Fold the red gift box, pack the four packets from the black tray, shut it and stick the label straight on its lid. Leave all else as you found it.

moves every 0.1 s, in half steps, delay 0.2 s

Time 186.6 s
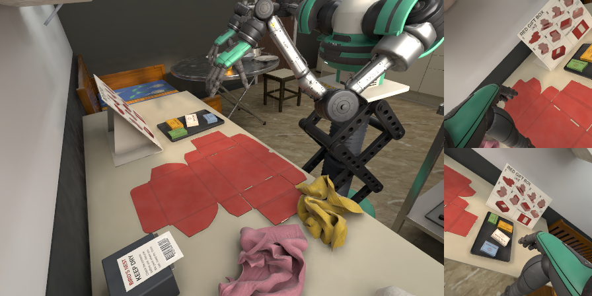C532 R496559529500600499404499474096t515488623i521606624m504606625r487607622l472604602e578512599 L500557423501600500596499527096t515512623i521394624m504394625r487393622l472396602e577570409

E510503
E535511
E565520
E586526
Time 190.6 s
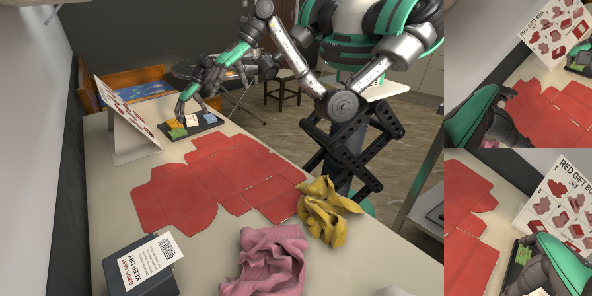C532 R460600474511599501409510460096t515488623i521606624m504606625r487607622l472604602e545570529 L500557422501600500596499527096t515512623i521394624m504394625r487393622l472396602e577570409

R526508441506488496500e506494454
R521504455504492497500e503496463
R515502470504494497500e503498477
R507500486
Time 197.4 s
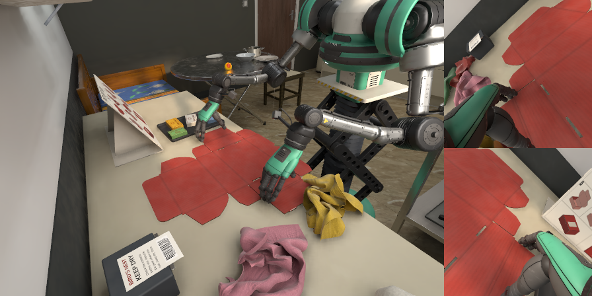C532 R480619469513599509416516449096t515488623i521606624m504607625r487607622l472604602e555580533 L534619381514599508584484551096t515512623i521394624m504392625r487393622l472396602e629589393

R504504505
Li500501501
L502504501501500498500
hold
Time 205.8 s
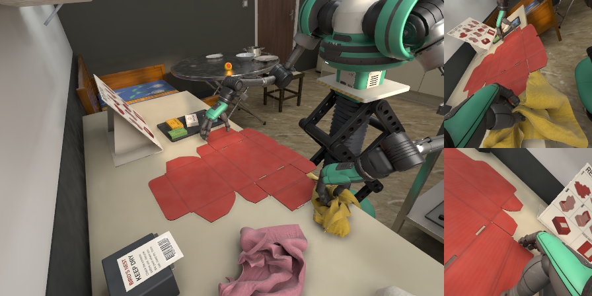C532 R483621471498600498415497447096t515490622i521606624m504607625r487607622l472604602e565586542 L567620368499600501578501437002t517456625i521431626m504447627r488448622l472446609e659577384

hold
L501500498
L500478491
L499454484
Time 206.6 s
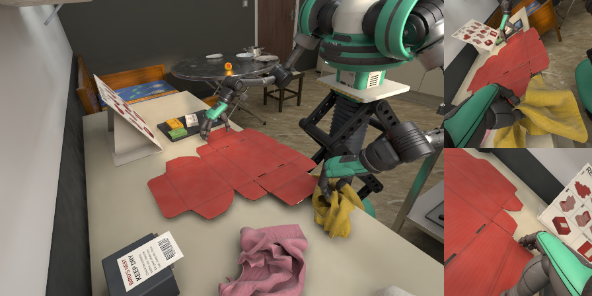C532 R483621471498600498415498447096t516490622i521606624m504607625r487607622l472604602e565586542 L567613365500600501578500437000t519453625i521433625m503447627r488447622l472445609e658576381

Rt496502500 L491448453
L492450451i499513497
R499504502 L492450451
L492452453
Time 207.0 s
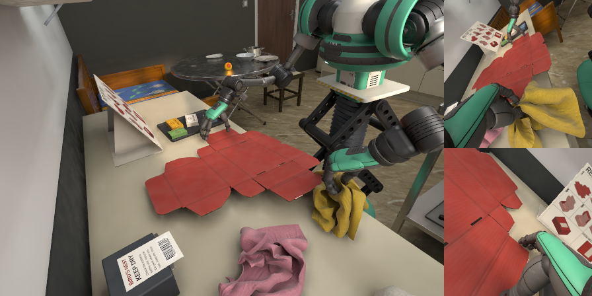C532 R483621471498600498415498447096t516491622i521606624m504607625r487607622l472604602e565586542 L565601356500600501577501437000t522447623i521430625m503451626r488447622l472445609e654572375

L496468469t496485493
hold
Rt499500501
Rt502497501 Lr500501500
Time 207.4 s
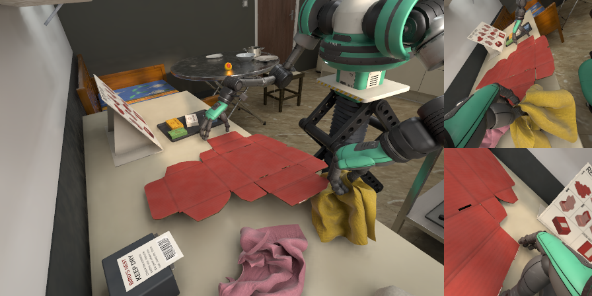C532 R483622471498600499415498447096t513492622i521606624m504607625r487607622l472604602e565586542 L564593349500600501578500437000t522447623i521431626m504453625r488447622l472445609e650568369

Rt502497500
Rt502497499
Rt502498499
L500498500
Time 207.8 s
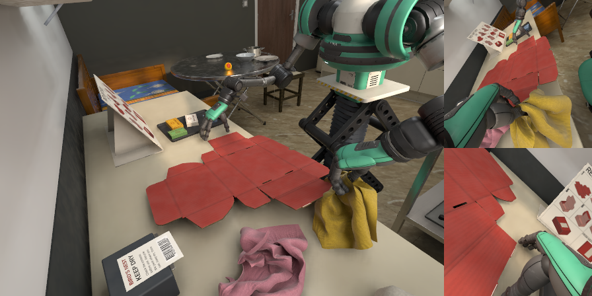C532 R483622471498600498415497447096t514490623i521606624m504607625r487607622l472604602e566586542 L564593349500600500578500437000t522447623i521431626m504453625r488448622l472445609e650568369

hold
hold
hold
hold
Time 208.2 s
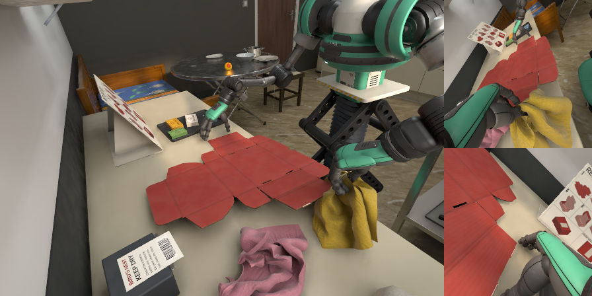C532 R483622471497600498415497447096t516488622i521606624m504607625r487607622l472604602e566586542 L564593349500600500578500437000t522447623i521431626m504453625r488448622l472445609e650568369

hold
hold
hold
hold
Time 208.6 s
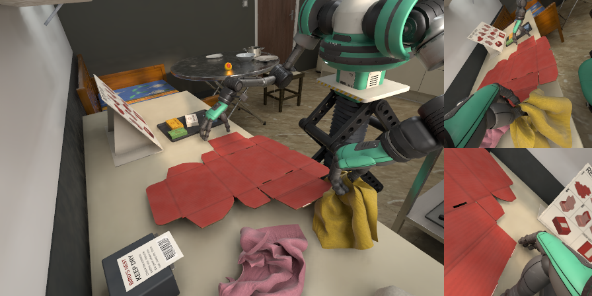C532 R483622471497600498415497447096t516488622i521606624m504607625r487607622l472604602e566586542 L564593349500600500578500437000t522447623i521431626m504453625r488448622l472445609e650568369

hold
hold
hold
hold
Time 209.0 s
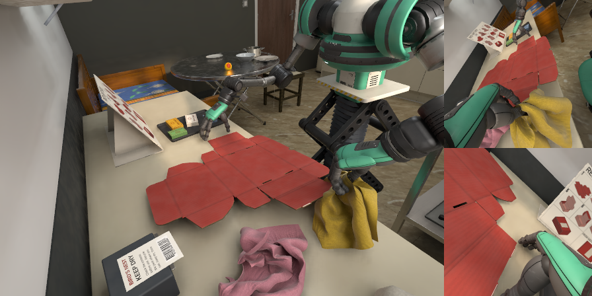C532 R483622471497600498415497447096t516488622i521606624m504607625r487607622l472604602e566586542 L564593349500600500578500437000t522447623i521431626m504453625r488448622l472445609e650568369

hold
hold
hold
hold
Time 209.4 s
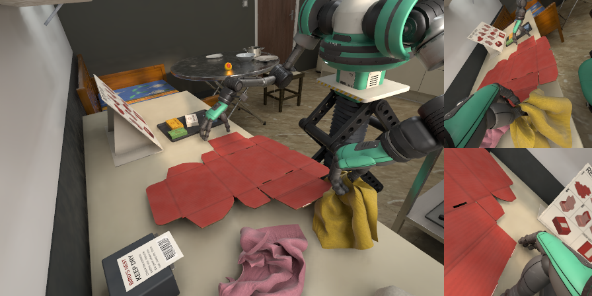C532 R483622471497600498415497447096t516488622i521606624m504607625r487607622l472604602e566586542 L564593349500600500578500437000t522447623i521431626m504453625r488448622l472445609e650568369

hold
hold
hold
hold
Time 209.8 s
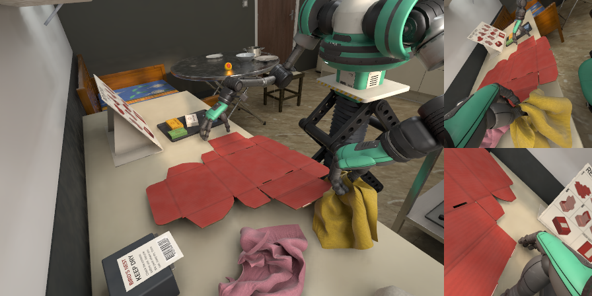C532 R483622471497600498415497447096t516488622i521606624m504607625r487607622l472604602e566586542 L564593349500600500578500437000t522447623i521431626m504453625r488448622l472445609e650568369

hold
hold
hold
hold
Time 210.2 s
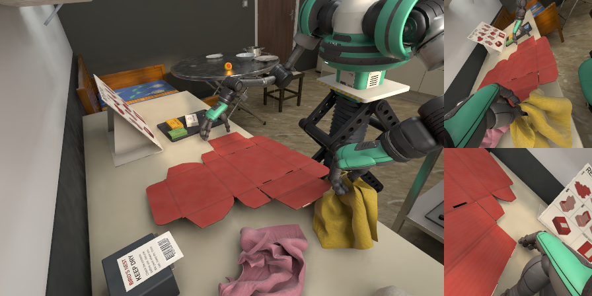C532 R483622471497600498415497447096t516488622i521606624m504607625r487607622l472604602e566586542 L564593349500600500578500437000t522447623i521431626m504453625r488448622l472445609e650568369

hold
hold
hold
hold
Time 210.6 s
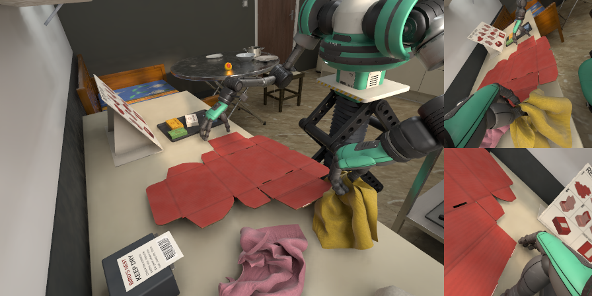C532 R483622471497600498415497447096t516488622i521606624m504607625r487607622l472604602e566586542 L564593349500600500578500437000t522447623i521431626m504453625r488448622l472445609e650568369

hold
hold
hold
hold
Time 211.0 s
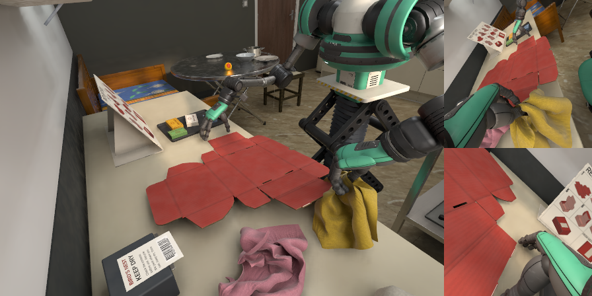C532 R483622471497600498415497447096t516488622i521606624m504607625r487607622l472604602e566586542 L564593349500600500578500437000t522447623i521431626m504453625r488448622l472445609e650568369

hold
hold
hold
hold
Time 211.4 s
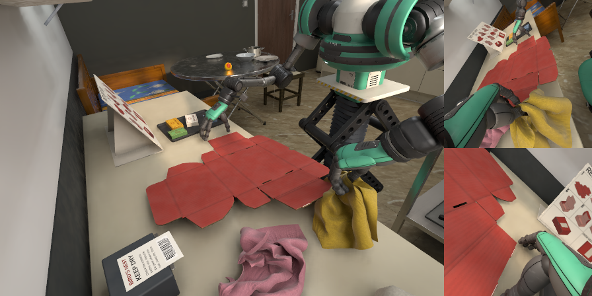C532 R483622471497600498415497447096t516488622i521606624m504607625r487607622l472604602e566586542 L564593349500600500578500437000t522447623i521431626m504453625r488448622l472445609e650568369

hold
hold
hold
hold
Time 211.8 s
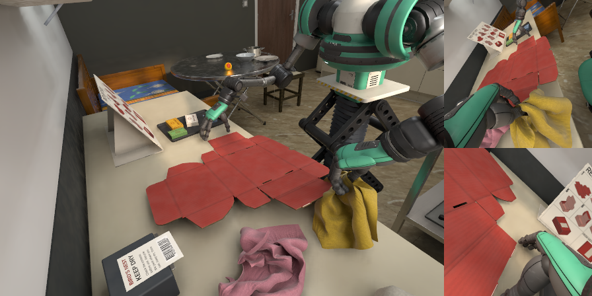C532 R483622471497600498415497447096t516488622i521606624m504607625r487607622l472604602e566586542 L564593349500600500578500437000t522447623i521431626m504453625r488448622l472445609e650568369

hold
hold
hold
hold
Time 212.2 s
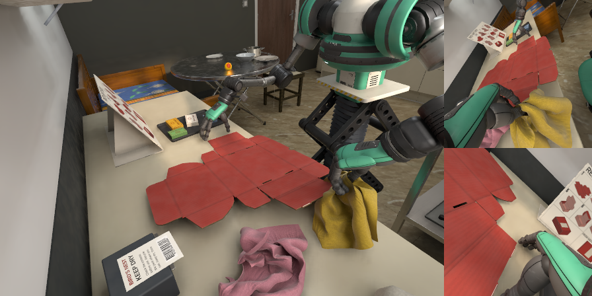C532 R483622471497600498415497447096t516488622i521606624m504607625r487607622l472604602e566586542 L564593349500600500578500437000t522447623i521431626m504453625r488448622l472445609e650568369

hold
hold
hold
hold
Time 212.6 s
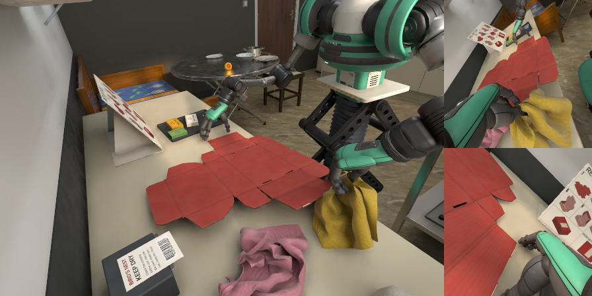C532 R483622471497600498415497447096t516488622i521606624m504607625r487607622l472604602e566586542 L564593349500600500578500437000t522447623i521431626m504453625r488448622l472445609e650568369

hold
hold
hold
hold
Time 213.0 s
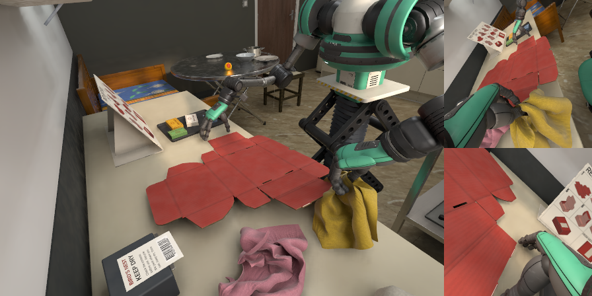C532 R483622471497600498415497447096t516488622i521606624m504607625r487607622l472604602e566586542 L564593349500600500578500437000t522447623i521431626m504453625r488448622l472445609e650568369

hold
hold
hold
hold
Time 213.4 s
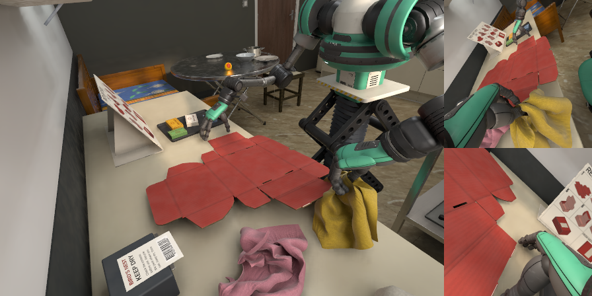C532 R483622471497600498415497447096t516488622i521606624m504607625r487607622l472604602e566586542 L564593349500600500578500437000t522447623i521431626m504453625r488448622l472445609e650568369

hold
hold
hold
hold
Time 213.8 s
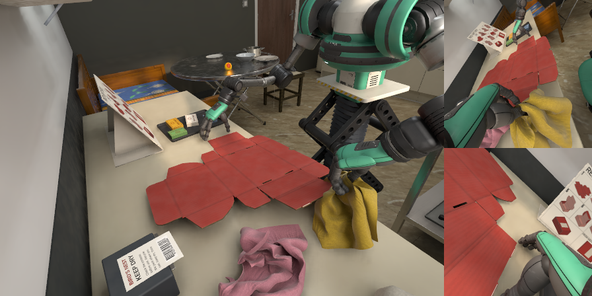C532 R483622471497600498415497447096t516488622i521606624m504607625r487607622l472604602e566586542 L564593349500600500578500437000t522447623i521431626m504453625r488448622l472445609e650568369

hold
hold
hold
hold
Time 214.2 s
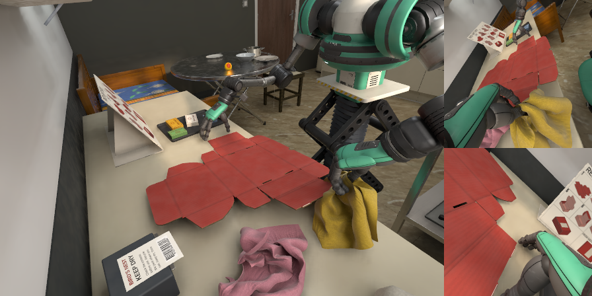C532 R483622471497600498415497447096t516488622i521606624m504607625r487607622l472604602e566586542 L564593349500600500578500437000t522447623i521431626m504453625r488448622l472445609e650568369

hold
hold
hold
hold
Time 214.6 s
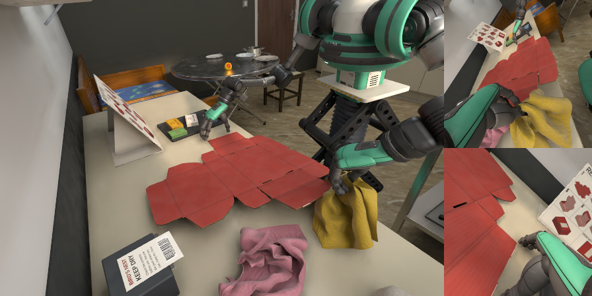C532 R483622471497600498415497447096t516488622i521606624m504607625r487607622l472604602e566586542 L564593349500600500578500437000t522447623i521431626m504453625r488448622l472445609e650568369

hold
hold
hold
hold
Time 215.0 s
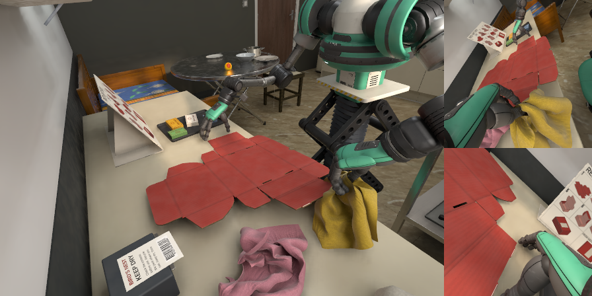C532 R483622471497600498415497447096t516488622i521606624m504607625r487607622l472604602e566586542 L564593349500600500578500437000t522447623i521431626m504453625r488448622l472445609e650568369

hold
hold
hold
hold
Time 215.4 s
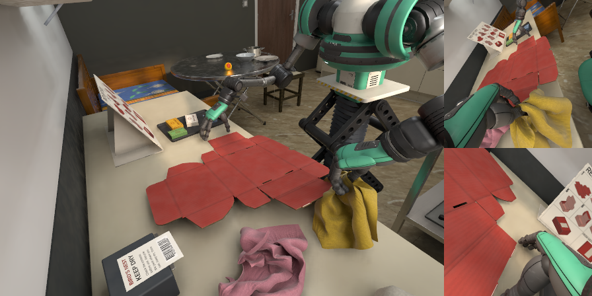C532 R483622471497600498415497447096t516488622i521606624m504607625r487607622l472604602e566586542 L564593349500600500578500437000t522447623i521431626m504453625r488448622l472445609e650568369

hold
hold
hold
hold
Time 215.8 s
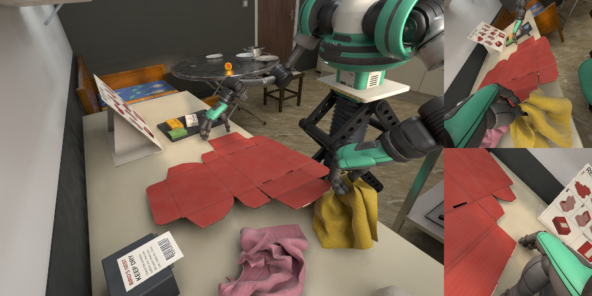C532 R483622471497600498415497447096t516488622i521606624m504607625r487607622l472604602e566586542 L564593349500600500578500437000t522447623i521431626m504453625r488448622l472445609e650568369

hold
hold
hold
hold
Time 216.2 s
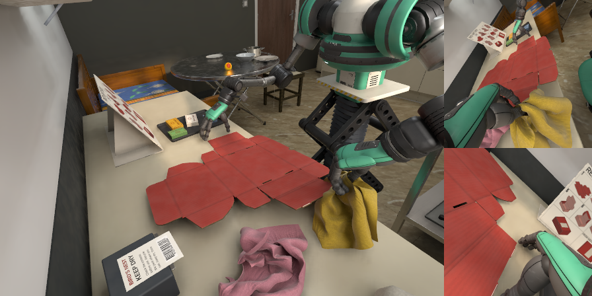C532 R483622471497600498415497447096t516488622i521606624m504607625r487607622l472604602e566586542 L564593349500600500578500437000t522447623i521431626m504453625r488448622l472445609e650568369

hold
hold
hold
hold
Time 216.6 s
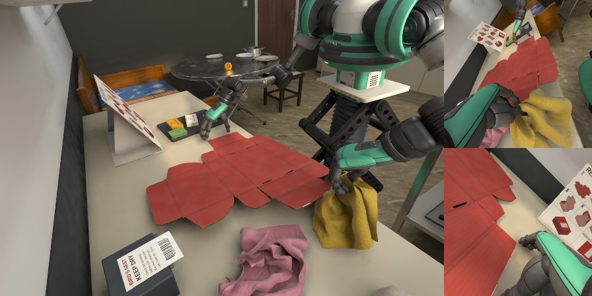C532 R483622471497600498415497447096t516488622i521606624m504607625r487607622l472604602e566586542 L564593349500600500578500437000t522447623i521431626m504453625r488448622l472445609e650568369

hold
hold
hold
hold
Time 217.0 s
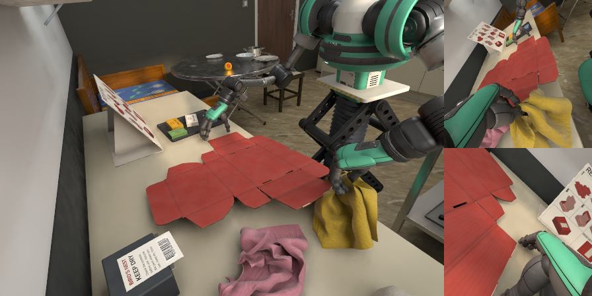C532 R483622471497600498415497447096t516488622i521606624m504607625r487607622l472604602e566586542 L564593349500600500578500437000t522447623i521431626m504453625r488448622l472445609e650568369

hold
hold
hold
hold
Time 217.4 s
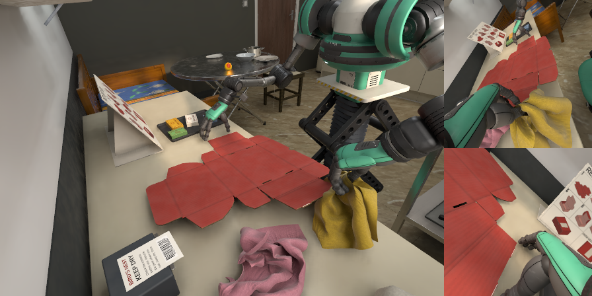C532 R483622471497600498415497447096t516488622i521606624m504607625r487607622l472604602e566586542 L564593349500600500578500437000t522447623i521431626m504453625r488448622l472445609e650568369

R501454498
R503414490500494500500
R514414464500476500500
R527444438501458498500
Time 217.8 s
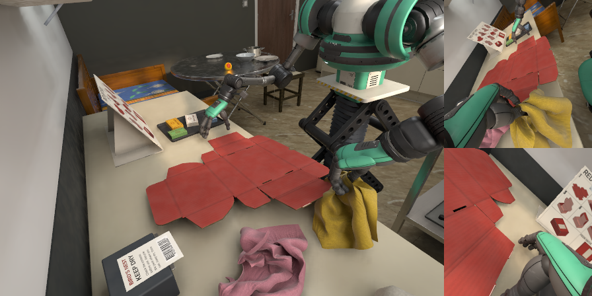C532 R483616471497600498415497447096t516488622i521606624m504607625r487607622l472604602e565585542 L564593349500600500578500437000t522447623i521431626m504453625r488448622l472445609e650568369

R535468419504448497500
R536480413504446497500
R535486410501444498500
R537488411501442498500
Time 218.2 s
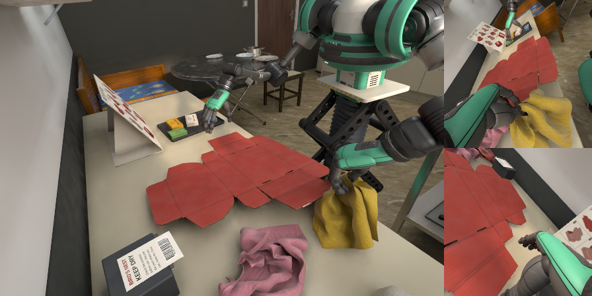C532 R488606460498600499431498427096t516488622i521606624m504607625r487607622l472604602e558582538 L564593349500600500578500437000t522447623i521431626m504453625r488448622l472445609e650568369

R537488411501442498500e462470451
R539490410501444498500e450454457
R540496408501444498500e456450450
R542500405498446499500e473454430 L500500500
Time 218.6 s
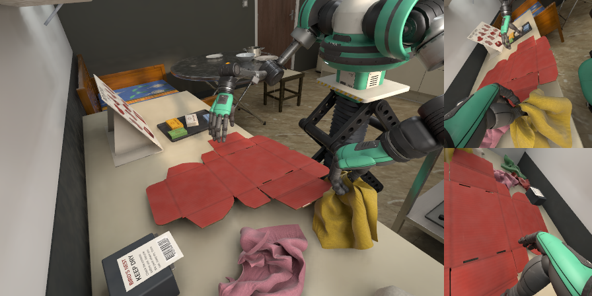C532 R496603439500600500471500404096t516488622i521606624m504607625r487607622l472604602e551576528 L564593349500600500578500437000t522447623i521431626m504453625r488448622l472445609e650568369

R547506400498446499500e490462410 L502510501
R549512399500448500500e496454403 L503520499
R551520400500450500500e494440402 L503526499
R544528410500454500500e502430400 L503524499
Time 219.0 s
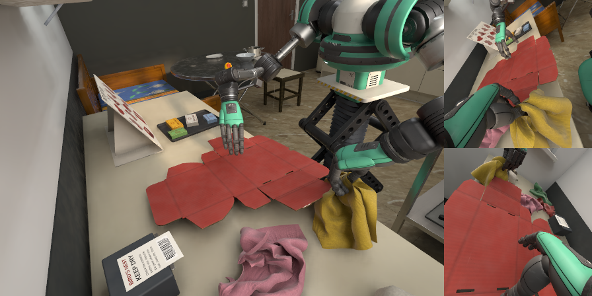C532 R505604418501600501510501401096t516488622i521606624m504607625r487607622l472604602e544566514 L564594349500600500578500437000t522447623i521431626m504453625r488448622l472445609e650568369

R529548439498468499500e512446419 L502524501
R514566469498484499500e518470442 L502524501
R503564490e518488464 L502524501
R501550498e515494476 L504522502
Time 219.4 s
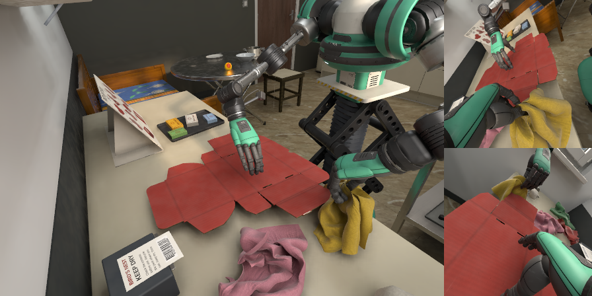C532 R513611402501600502538501407096t516488622i521606624m504607625r487607622l472604602e545554494 L564600348500600501577500437000t522447623i521431626m504453625r488448622l472445609e650569371

R500526500 L502512501
R499512502
Rt499500501
Rm499499501 L500498500
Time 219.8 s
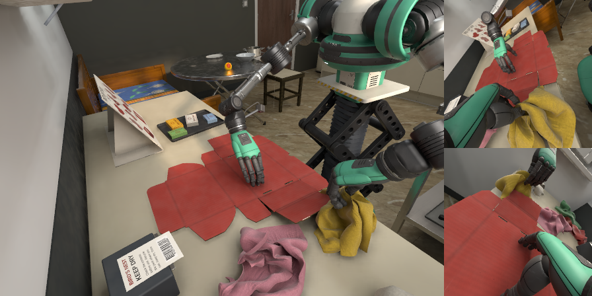C532 R513620402501600501538501408096t516488622i521606624m504607625r487607622l472604602e548552488 L565604349500600500577500437000t522447623i521431626m504453625r488448622l472445609e651571372

hold
hold
Rm500498500
R500504500
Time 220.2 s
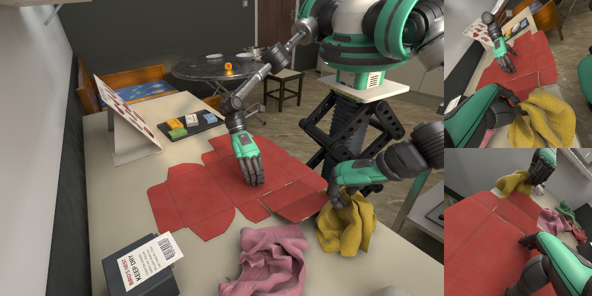C532 R513620402501600501538500408096t515488623i521606624m504607625r487607622l472604602e548552488 L565604349500600500578500437000t522447623i521431626m504453625r488448622l472445609e651571372

R500510500
R499514502m500498501
R501520503
R501524503
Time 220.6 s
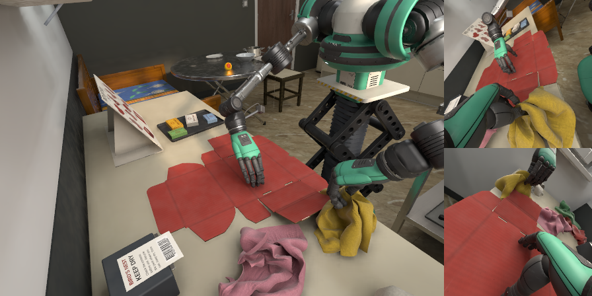C532 R513621402501600500538500408096t515488623i521606624m504606625r487607622l472604602e548551487 L565604349500600500578500437000t522447623i521431626m504453625r488448622l472445609e651571372

R500526504
Rm499500502
R502524505508500502500 L497502496
Rm498501502
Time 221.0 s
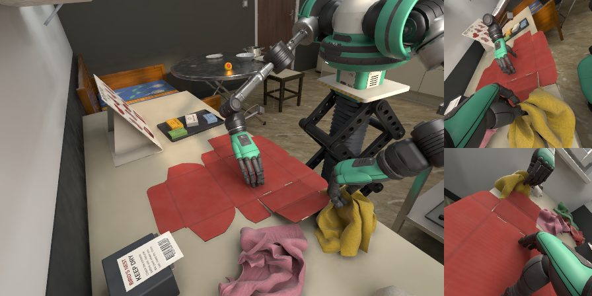C532 R513621401501600497538497408096t515487623i521606624m505605624r487607622l472604602e550551485 L565603349500600500577500437000t522447623i521431626m504453625r488448622l472445609e651570372

hold
Rm498502502
R501526507m497502503 Lt496483492i500514496
R501528507t500502501 L500502496t498475487i500518495m501507496
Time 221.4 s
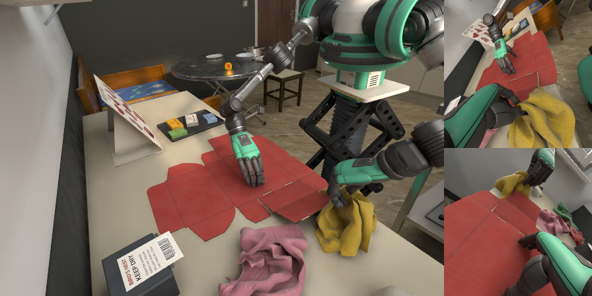C532 R513621401501600497538497408096t515487623i521606624m505605624r487607622l472604602e549551486 L565603349500600500578500437000t522447623i521431626m504453625r488448622l472445609e651571372

R502530505m497503502 L504502493t498474485i500519494
L506504492m501508496
Rm496504502 L507504490
R501530507t499503501 L507504490m501505497
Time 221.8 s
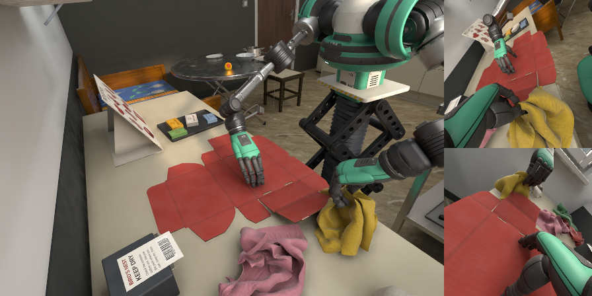C532 R513621401501600496538496408096t516487623i521606624m505604625r487607622l472604602e550551485 L566603349500600500578500437000t522446622i521431626m504454624r488448622l472445609e651571372

Rm496505502 L507502490
Rm496506501 L507504490
L508504488
Rm495506500 L508504488i499522494
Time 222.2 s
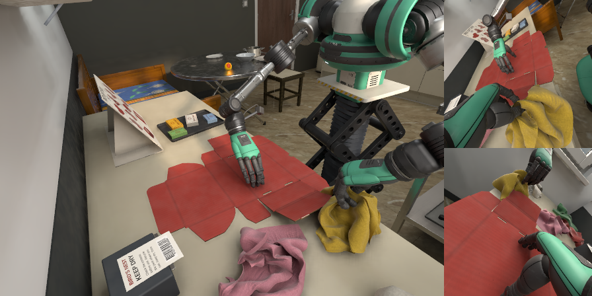C532 R513621401501600496539496408096t516487623i521606624m505604626r487607622l472604602e550550484 L568604348500600500578500437000t522444621i521429626m504459621r488448622l472445609e653571373

Rt498503500 L508504488t498478487
L508502488
Rt499502500m495504501 L511502488
L511504488
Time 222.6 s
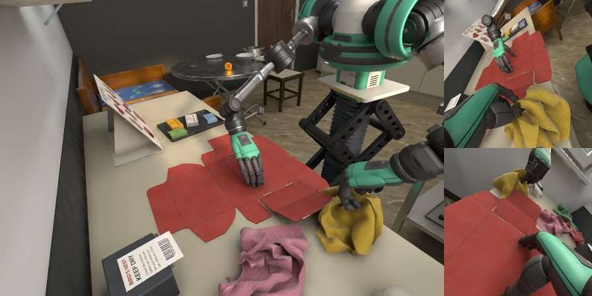C532 R513621401501600497539496408096t515488623i521606624m504607625r487607622l472604602e550550484 L570604347500600500578501437000t521443621i520427626m504459621r488448622l472445609e654571374

L511504488
Rm497500501 L510502489
Rm497499501 L509502491
Rt500502500m498498501 L507502490
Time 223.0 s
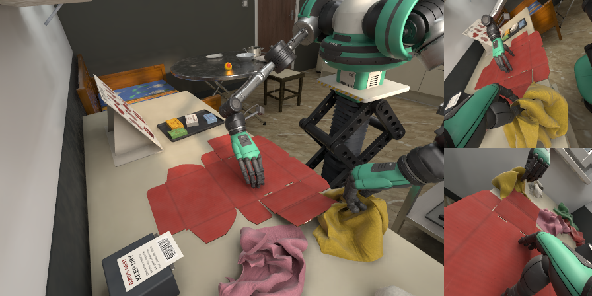C532 R513621401501600497539497408096t514489623i521606624m503610625r487607622l472604602e550550484 L573604345500600500578501437000t520441620i520427626m505459621r488448622l472445609e655571374

Rt501503500m498497502 L509504491
Rm498496502 L510504489
Rt501503501 L512502490
Rm498494503 L512502490
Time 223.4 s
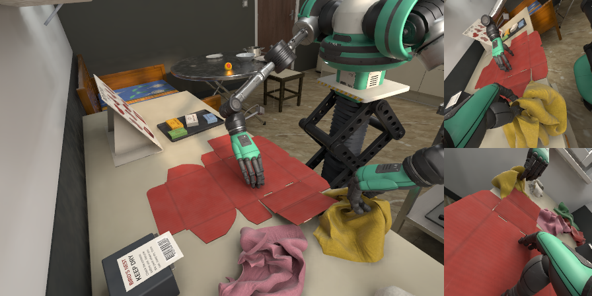C532 R513621401501600498539498408096t515489622i521606624m503611624r487607622l472604602e550550484 L575604345499600500578501437000t520441620i520425627m505459621r488448622l472445609e656571375

Rm498493503 L512502490t499482489
Rm498492503 L513502488
Rm498491503 L513502488
Rm499490503 L512502490
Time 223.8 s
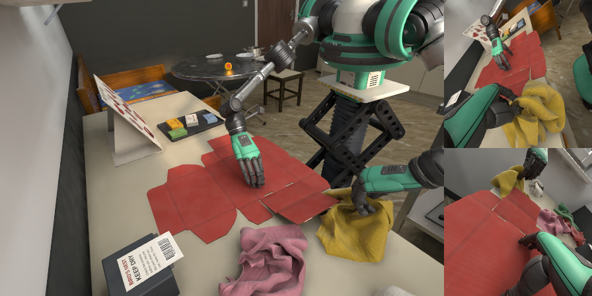C532 R513621401501600498539497408096t515489623i521606624m503611625r487607622l472604602e550550484 L577605344499600500578501437000t520438619i520423627m505459621r488448622l472445609e657571375

Rm499489503 L511502492
Rm499489503 L508504493l500501500
Rt502504501m499488503 L506504492
R499530511m499487503 L506504492
